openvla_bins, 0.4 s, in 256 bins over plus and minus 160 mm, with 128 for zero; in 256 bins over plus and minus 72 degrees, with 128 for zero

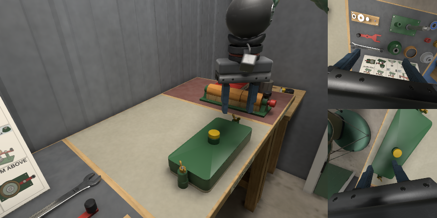R 184 -3 467, 6 89 45, -100 3 7, 50. L -263 33 176, 7 89 45, -71 36 -61, 110. Camera 366, -7 -89 -45

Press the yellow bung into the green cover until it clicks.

156 108 118 128 128 128 116 128 128 128 128 128 128 255
